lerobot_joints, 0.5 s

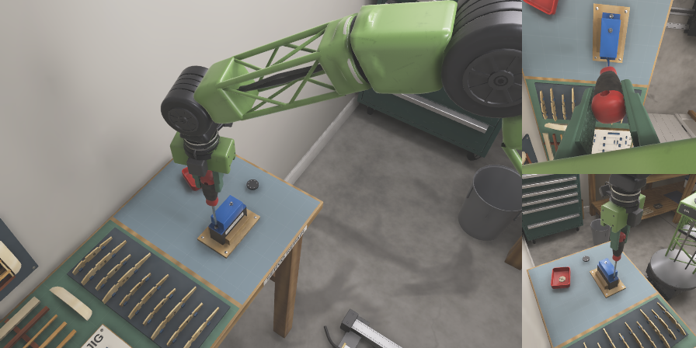R joints -2 37 86 -1 58 87, 924 34 1088, -1 -2 -100, -99 -11 1, 31. Torso joints 641. Base. Camera 599 541 1886, 24 -57 -79, -93 -37 -1
{"j1.pos": -2.5, "j2.pos": 37.4, "j3.pos": 85.6, "j4.pos": -1.1, "j5.pos": 57.6, "j6.pos": 86.7, "grip.pos": 29, "t1.pos": 641.0, "forward.pos": 0.0, "left.pos": 0.0, "turn_left.pos": 0.0}

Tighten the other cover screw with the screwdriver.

{"j1.pos": -2.2, "j2.pos": 37.7, "j3.pos": 85.3, "j4.pos": 0.1, "j5.pos": 57.9, "j6.pos": 133.3, "grip.pos": 1, "t1.pos": 640.8, "forward.pos": -0.1, "left.pos": 0.1, "turn_left.pos": 0.0}
